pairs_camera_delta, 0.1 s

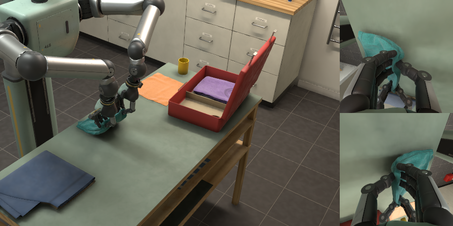R -279 45 1828, -18 62 76, -80 -55 26, 5, tips 0 -10 143, 23 9 145, 0 13 147, -23 9 146. L -212 -8 1904, -33 76 56, 77 56 -30, 4, tips 0 7 141, 23 -8 145, 0 -14 146, -23 -8 145. Base. Camera 1190, 5 -82 -58

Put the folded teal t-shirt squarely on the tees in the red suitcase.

R: position x=-1 y=-17 z=-11 rotation rx=-1.5 ry=+1.5 rz=-1.3 grip=-5 thumb thumb_x=+0 thumb_y=+5 thumb_z=-2 index index_x=+0 index_y=-1 index_z=+0 middle middle_x=+0 middle_y=-7 middle_z=-2 ring ring_x=+0 ring_y=-3 ring_z=-1 | L: position x=-2 y=-17 z=-11 rotation rx=-1.0 ry=+0.7 rz=-1.9 grip=-4 thumb thumb_x=+0 thumb_y=-10 thumb_z=-5 index index_x=+0 index_y=+4 index_z=-2 middle middle_x=+0 middle_y=+11 middle_z=-4 ring ring_x=+0 ring_y=+5 ring_z=-2
